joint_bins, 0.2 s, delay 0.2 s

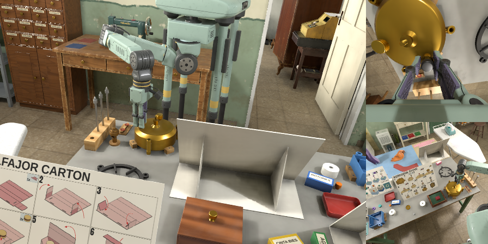R joints 62 107 -82 117 -72 89 -33, 645 -8 902, 0 0 -100, 100 -1 0, 28. Torso joints 618. Base. Camera 1594 509 1485, -83 -30 -47, -38 92 7

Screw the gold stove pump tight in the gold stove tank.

128 129 128 129 128 128 212 40 128 128 128 128
